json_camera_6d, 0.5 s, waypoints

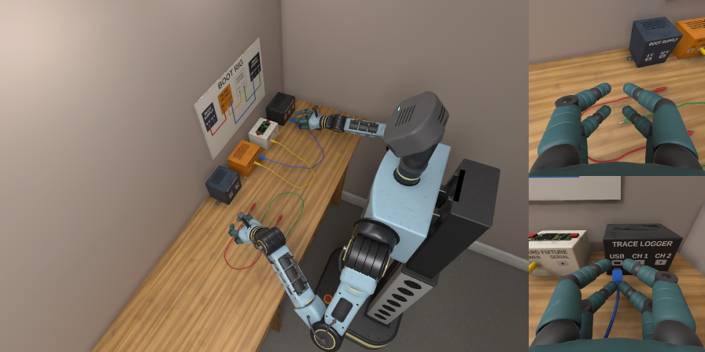R 162 -286 1517, -83 -21 52, 49 -73 48, 14, tips 19 -15 131, 19 15 131, -19 9 132, -19 -7 131. L -93 184 1107, -51 -5 86, 69 -61 38, 15, tips 19 16 131, 19 -15 131, -19 -16 131, -19 16 131. Base. Camera 1945, -8 -59 -80
{"right": {"position": [0.162, -0.286, 1.517], "rotation": [-0.276, -0.652, -0.706, 0.488, -0.728, 0.481], "gripper": 0.014, "thumb": [0.019, -0.015, 0.131], "index": [0.019, 0.015, 0.131], "middle": [-0.019, 0.009, 0.132], "ring": [-0.019, -0.007, 0.131]}, "left": {"position": [-0.093, 0.184, 1.107], "rotation": [-0.506, -0.787, -0.353, 0.693, -0.615, 0.377], "gripper": 0.015, "thumb": [0.019, 0.016, 0.131], "index": [0.019, -0.015, 0.131], "middle": [-0.019, -0.016, 0.131], "ring": [-0.019, 0.016, 0.131]}, "base": [0.000, 0.000, 0.000]}

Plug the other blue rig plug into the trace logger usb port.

{"right": {"position": [0.148, -0.290, 1.523], "rotation": [-0.253, -0.649, -0.718, 0.499, -0.723, 0.478], "gripper": 0.014, "thumb": [0.019, -0.015, 0.131], "index": [0.019, 0.015, 0.131], "middle": [-0.019, -0.006, 0.125], "ring": [-0.019, 0.010, 0.123]}, "left": {"position": [-0.093, 0.184, 1.107], "rotation": [-0.506, -0.786, -0.354, 0.693, -0.615, 0.376], "gripper": 0.015, "thumb": [0.019, 0.016, 0.131], "index": [0.019, -0.016, 0.131], "middle": [-0.019, -0.017, 0.131], "ring": [-0.019, 0.016, 0.131]}, "base": [0.000, 0.000, 0.000]}
